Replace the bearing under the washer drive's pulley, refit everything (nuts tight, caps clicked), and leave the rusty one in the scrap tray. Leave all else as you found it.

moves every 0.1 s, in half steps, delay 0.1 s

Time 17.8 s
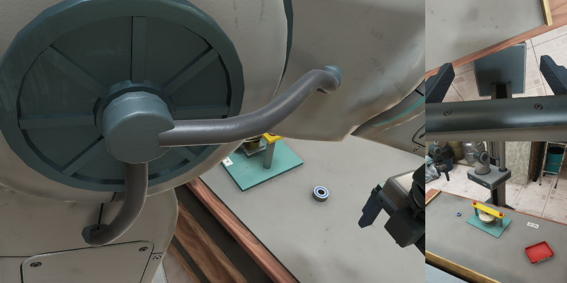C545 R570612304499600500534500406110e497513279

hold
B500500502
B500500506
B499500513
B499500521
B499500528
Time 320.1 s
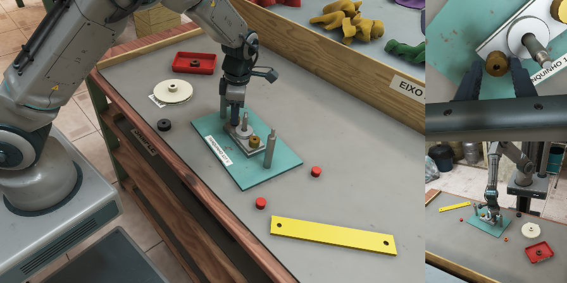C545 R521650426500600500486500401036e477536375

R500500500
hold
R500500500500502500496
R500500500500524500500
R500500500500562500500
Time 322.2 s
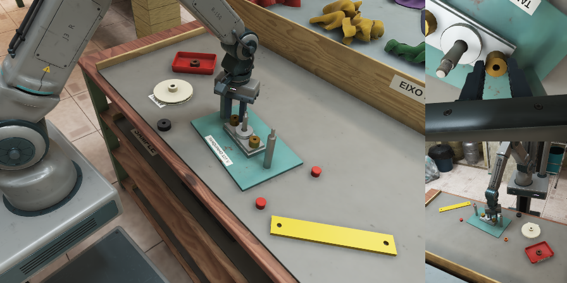C545 R521650426500600500410500543034e467532392

hold
hold
R499500498500478500500e507502488
R499500498498438501500
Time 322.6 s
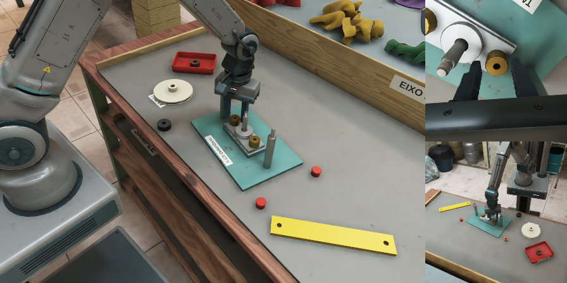C545 R521650426500600500409500541037e467532391

R499500498500410500500
R499500502500400500500
R500500500500400500500e520506467
R500500500500400500500
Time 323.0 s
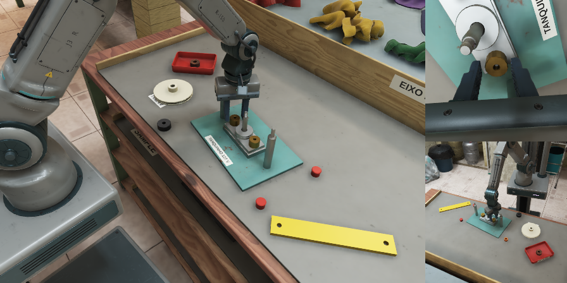C545 R521650426500600500405500468037e471533385

R500500500500400500500
R498500501499400498500e520508469
R500500500499400498500
R501500498500400500500
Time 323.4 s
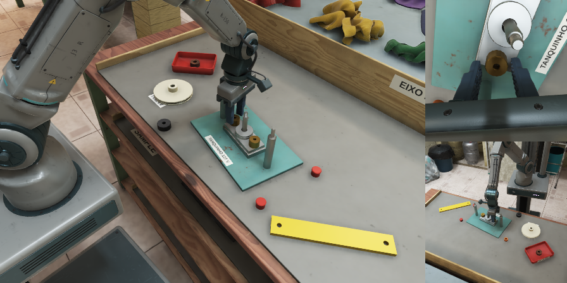C545 R521650426500600500444500417037e474534380

R500500500500422500500
R501500502500462500500
R498500501500490500500
R500500500
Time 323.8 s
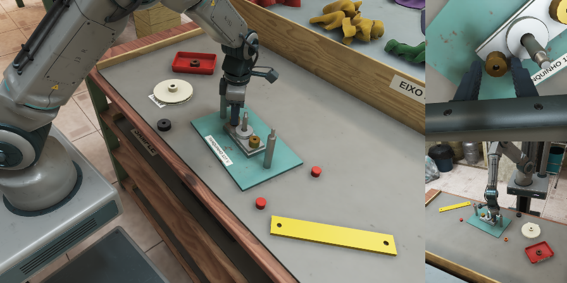C545 R521650426500600500486500401037e477535375

R500498500500500500488
R500500500
hold
hold
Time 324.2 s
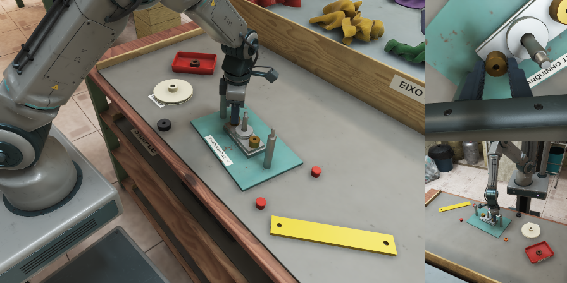C545 R521650426500600500486500401028e477535375

R500500500500524500500
R500500500501562502496
R500500500501590502500e486492523
R500500500500600500500
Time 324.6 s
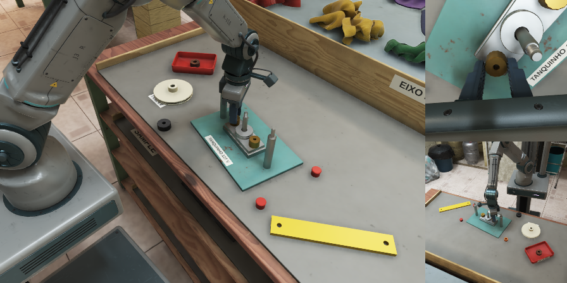C545 R521650426500600500458500409028e475535377

R500500500500600500500
R500500500500602500500e483494528
R500500500500604500500
R502500499500602500500
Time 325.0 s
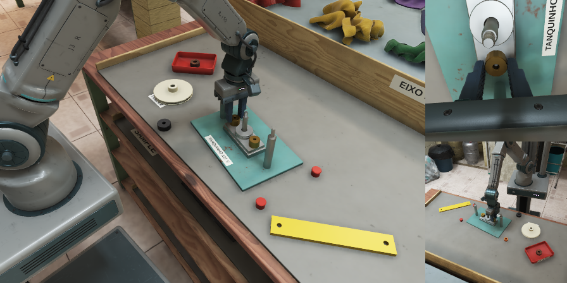C545 R521650426500600500408500462028e472533383

R502500499500602500500
R502500499502604499500
R501500502501580498510e487496519
R502500501499540498509
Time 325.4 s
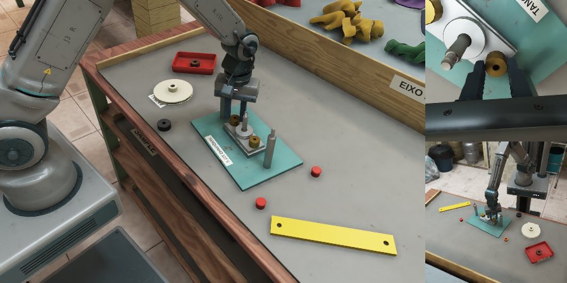C545 R521650426500600500407500537038e467532390

hold
hold
R498500499500476500500
R498500499500432500500
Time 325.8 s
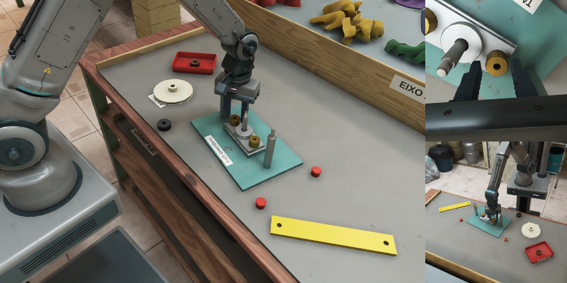C545 R521650426500600500409500541037e467532391

R500500500500400500500
R500500500498388501500
R500500500500388500500e523506464
R500500500500388500500
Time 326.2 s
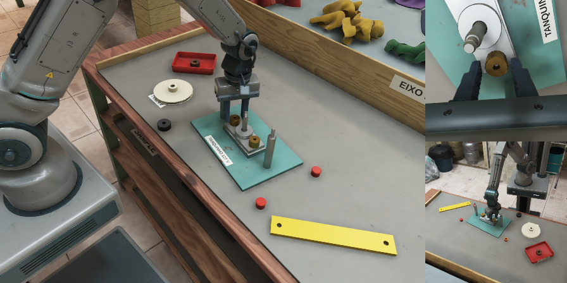C545 R521650426500600500408500460037e471533384

R502500499500390500500
R501500502500390500500e521512465
R500502500500414500500
R499508498500456500500
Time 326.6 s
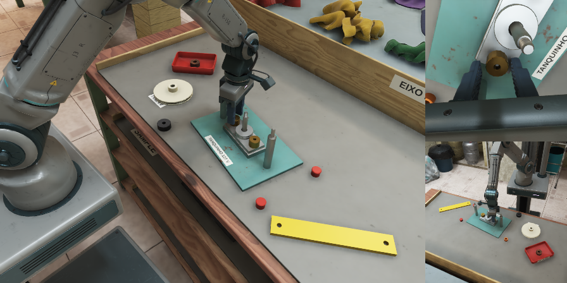C545 R521650426500600500456500410037e475534379

R498512501
R499514502
R500510500
hold
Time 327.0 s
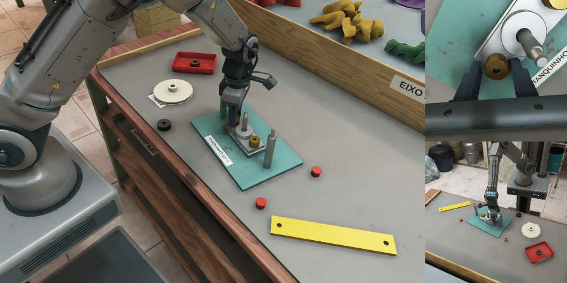C545 R521653426500600500466500406037e477536377

hold
R500500500500500500463
hold
hold
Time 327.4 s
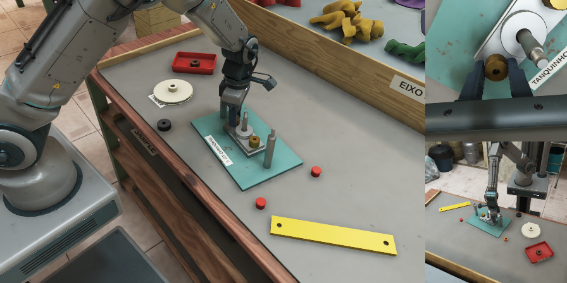C545 R521653426500600500466500406028e477536378

hold
R500500500500508500500
R500500500500544500500
R502500499500584500500
R500500500500604500500e483490528
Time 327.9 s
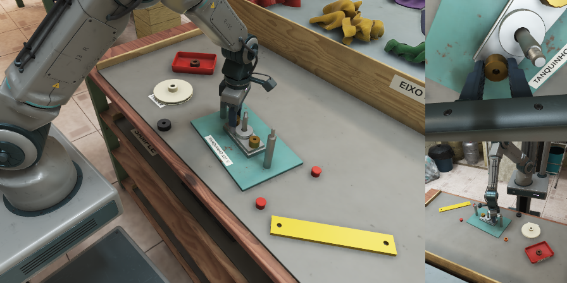C545 R521653426500600500456500410028e476536379

R500500500502600499500
R502500499502568499500
R502500499
hold
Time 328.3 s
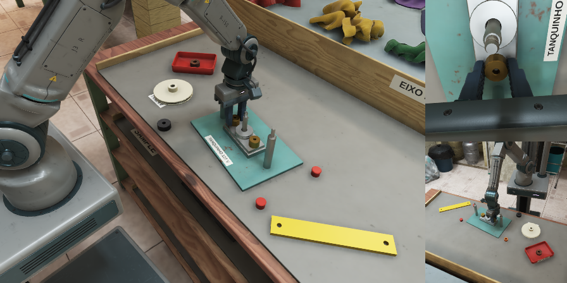C545 R521653426500600500413499452029e473534384

hold
R500500500500528500500
R500500500500544500500
R501500502500536500500
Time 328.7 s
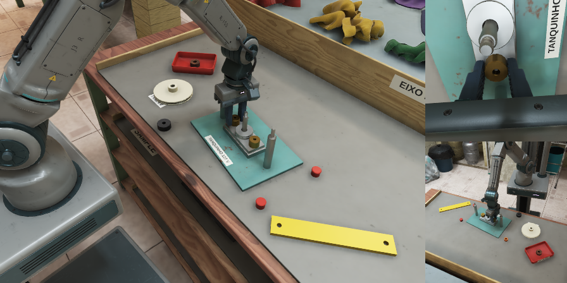C545 R521653426499600500409500459028e473534384

hold
R502500499
hold
R502500499499508498500
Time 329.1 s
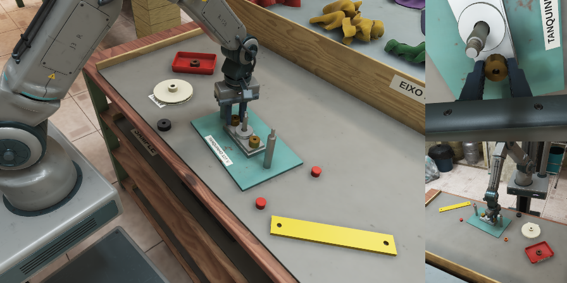C545 R521653426499600500404499472028e472534386

R502500499499524498500
R502500499502538499500
R501500502502530499500
R501500502500514500500
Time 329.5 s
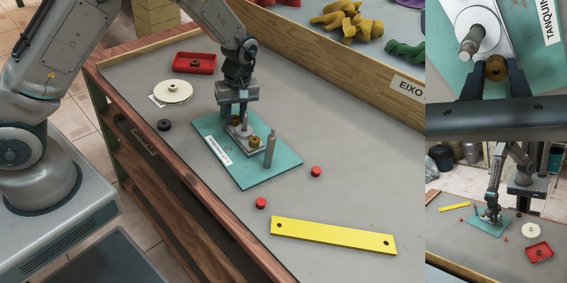C545 R521653426500600500401500485028e471533387

hold
hold
R501500502500504500510
R501500502500504500506
